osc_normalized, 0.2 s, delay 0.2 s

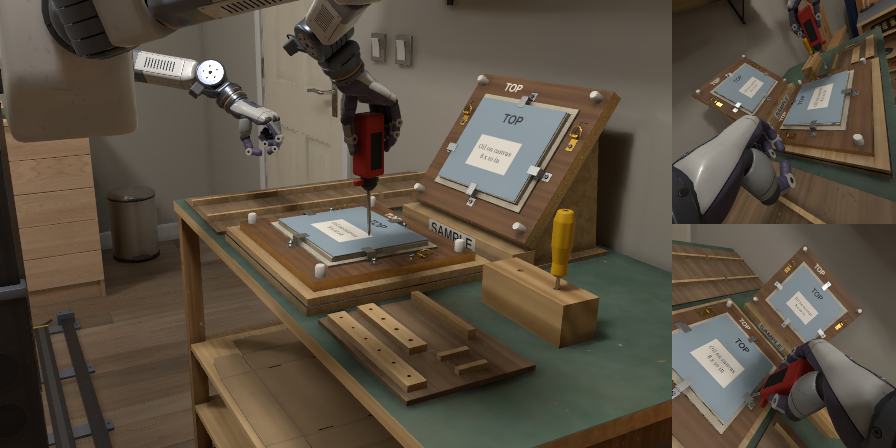R 502 -125 253, 0 0 -100, 96 27 0, 35, tips 16 23 124, 20 74 125, 4 73 125, -12 72 121, -27 68 110. L 469 269 161, 9 -23 -97, -63 74 -24, 5, tips 17 -33 106, 18 -61 108, 6 -43 74, -9 -40 65, -22 -39 59. Base. Camera -81 -1177 493, 43 85 -30, 89 -45 0

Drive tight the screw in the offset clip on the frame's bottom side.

[-0.195, 0.253, -0.018, -0.005, -0.005, 0.085, 0.57, 0.000, 0.000, 0.000, 0.000, 0.000, 0.000, 0.000, 0.000, 0.000, 0.000, 0.000, 0.000, 0.000, 0.000, 0.000, 0.000, 0.000, 0.000, 0.000, 0.000, 0.000, 0.90, 0.000, 0.000, 0.000, 0.000, 0.000, 0.000, 0.000, 0.000, 0.000, 0.000, 0.000, 0.000, 0.000, 0.000, 0.000, 0.000, 0.000, 0.000]
